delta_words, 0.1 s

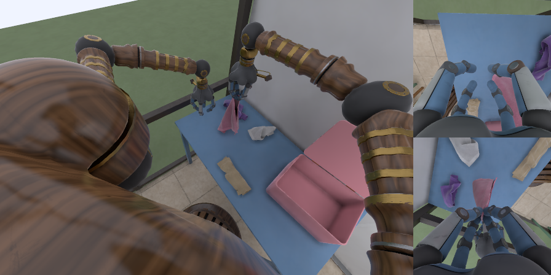R 167 544 596, 0 100 0, -96 0 -29, 4, tips 0 -11 181, 13 4 179, 0 13 180, -12 -2 182. L -24 715 658, 0 100 0, 17 0 99, 44, tips 0 31 179, 32 0 179, 0 -32 179, -32 0 179. Base. Head 35 58. Camera 1684, 0 85 53, 100 0 0

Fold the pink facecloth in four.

R right 0 close 4t500512494i487497493m500485492r517502490 L right 0 close 1t500500500i499500501m500500500r500500500 B500500500 E499500
